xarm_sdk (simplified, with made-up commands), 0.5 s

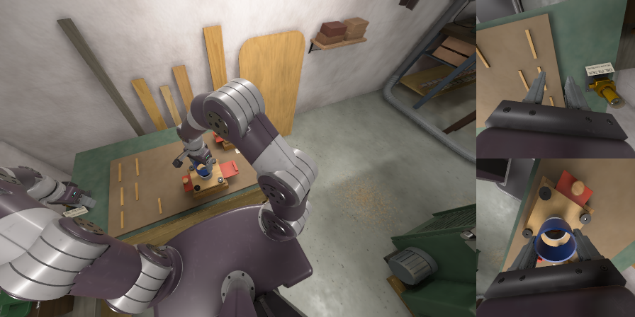R 392 -10 1013, -1 0 -100, 77 64 -1, 68. L 407 466 994, 0 -1 -100, 37 93 0, 40. Base. Camera 7 -24 1622, 50 -20 -84, -37 -93 0
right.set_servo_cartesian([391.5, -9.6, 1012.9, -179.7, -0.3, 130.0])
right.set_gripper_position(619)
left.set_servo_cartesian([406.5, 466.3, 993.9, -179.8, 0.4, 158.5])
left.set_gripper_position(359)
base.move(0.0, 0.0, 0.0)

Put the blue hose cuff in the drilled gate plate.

right.set_servo_cartesian([390.8, -10.2, 1006.3, -179.8, -0.4, 130.1])
right.set_gripper_position(529)
left.set_servo_cartesian([406.3, 466.4, 993.9, -179.7, 0.4, 158.5])
base.move(-0.2, 0.0, 0.0)
